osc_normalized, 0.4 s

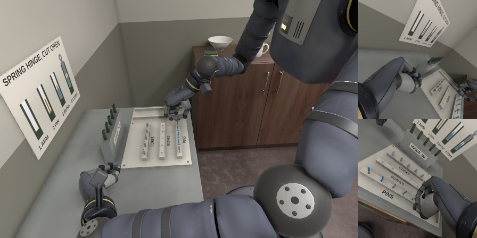R 413 -105 30, 1 0 -100, 100 -3 1, 0, tips 17 39 106, 19 51 107, 6 43 72, -10 41 65, -22 39 58. L 591 139 67, -37 -86 -34, -92 40 0, 0, tips 14 -39 123, 22 -48 125, 4 -49 125, -12 -51 122, -28 -53 110. Base. Camera 436 547 499, -4 -81 -58, -100 7 -3

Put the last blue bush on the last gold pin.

[0.002, 0.005, -0.007, 0.000, 0.000, 0.000, 1.00, 0.000, 0.000, 0.000, 0.000, 0.000, 0.000, 0.000, 0.000, 0.000, 0.000, 0.000, 0.000, 0.000, 0.000, 0.000, 0.000, 0.000, 0.000, 0.000, 0.000, 0.000, 1.00, 0.000, 0.000, 0.000, 0.000, 0.000, 0.000, 0.000, 0.000, 0.000, 0.000, 0.000, 0.000, 0.000, 0.000, 0.000, 0.000, 0.000, 0.000]
